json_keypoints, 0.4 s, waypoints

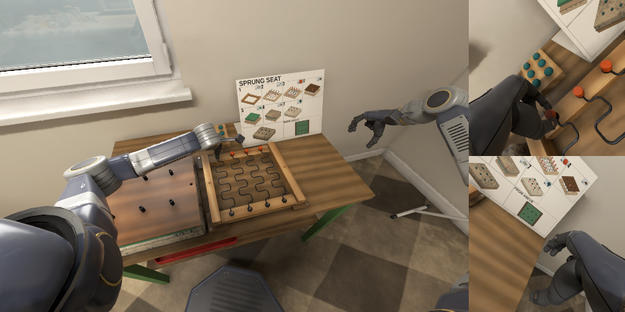R 654 -354 171, 0 0 -100, 90 43 0, 72, tips 15 3 125, 23 90 126, 6 91 126, -10 40 66, -21 39 60. L 567 179 53, 0 0 -100, -97 -24 0, 5, tips 15 -32 124, 15 -60 126, 7 -44 66, -10 -42 59, -21 -41 53. Base. Head 11 50. Camera 110 14 610, 63 13 -77, 19 -98 0
{"right": {"points": [654.5, -353.7, 291.4, 612.7, -373.8, 171.5, 695.8, -334.0, 171.3], "thumb": [15.0, 3.1, 124.6], "index": [23.5, 89.8, 125.7], "middle": [6.0, 90.7, 125.7], "ring": [-10.2, 40.2, 65.9], "little": [-21.3, 39.1, 59.5]}, "left": {"points": [567.2, 178.7, 172.7, 554.9, 175.9, 52.7, 579.3, 182.0, 52.7], "thumb": [15.4, -32.2, 124.4], "index": [15.4, -60.4, 125.8], "middle": [6.7, -44.2, 66.3], "ring": [-9.6, -41.7, 58.6], "little": [-21.2, -40.7, 53.3]}, "base": [0.0, 0.0, 0.000], "head": [0.196, 0.870]}

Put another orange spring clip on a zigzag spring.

{"right": {"points": [654.7, -353.6, 291.5, 612.5, -373.8, 171.7, 696.1, -333.7, 171.3], "thumb": [15.1, 2.8, 124.6], "index": [23.4, 89.4, 125.7], "middle": [6.0, 90.9, 125.8], "ring": [-10.3, 40.4, 65.3], "little": [-20.9, 39.1, 59.5]}, "left": {"points": [566.5, 179.2, 165.0, 556.5, 177.0, 45.0, 576.4, 182.0, 45.0], "thumb": [16.1, -37.6, 123.2], "index": [15.9, -54.8, 124.3], "middle": [6.6, -44.2, 65.7], "ring": [-9.7, -41.7, 58.5], "little": [-20.8, -40.7, 53.4]}}
